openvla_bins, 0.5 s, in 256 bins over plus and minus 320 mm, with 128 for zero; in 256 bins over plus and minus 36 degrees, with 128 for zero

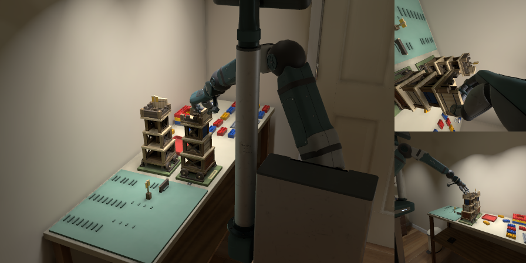R 28 -78 1600, 25 51 83, -90 -19 39, 19, tips 15 30 124, 21 64 125, 4 64 125. Base. Camera 931, -3 -90 -44

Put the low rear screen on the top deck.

122 114 118 123 127 130 51 128 128 128 128 128 128 128 128 128 128 128 128
